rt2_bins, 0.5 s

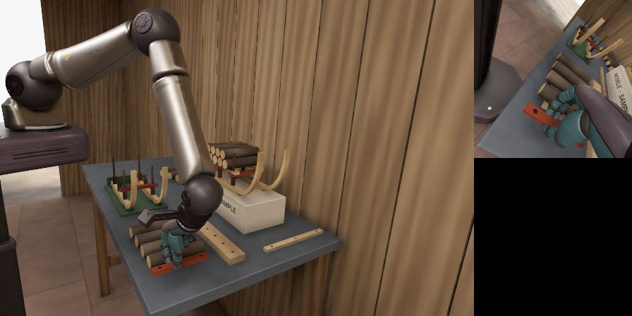R 194 -361 51, 0 -1 -100, 30 96 -1, 12, tips 15 33 124, 24 60 125, 6 60 125, -10 40 59, -21 41 53. Base. Camera -191 -846 465, 76 61 -24, 63 -77 4

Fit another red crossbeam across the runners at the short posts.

0 166 170 194 128 128 128 255 128 127 129 128 128 128 128 128 128 127 129 126 128 128 126 128 128 128
